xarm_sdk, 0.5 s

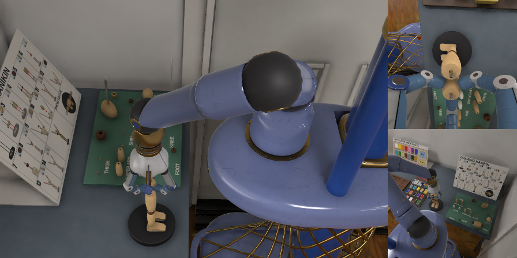R 369 107 155, 0 0 -100, 88 -48 -1, 21, tips 0 -20 132, 15 9 132, -16 8 132. Base. Camera 315 808 1160, -4 -66 -75, -100 1 5
arm.set_servo_cartesian([369.2, 106.8, 154.5, -179.7, -0.1, 61.5])
arm.set_gripper_position(126)
arm.move_thumb(0.0, -19.9, 131.8)
arm.move_index(15.4, 8.6, 131.9)
arm.move_middle(-16.0, 8.3, 132.1)
base.move(0.0, 0.0, 0.0)

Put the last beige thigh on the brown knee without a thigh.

arm.set_servo_cartesian([369.9, 107.5, 153.6, -179.7, -0.2, 61.6])
arm.set_gripper_position(138)
arm.move_thumb(0.0, -21.7, 131.8)
arm.move_index(17.0, 9.1, 132.0)
arm.move_middle(-17.6, 8.9, 132.2)
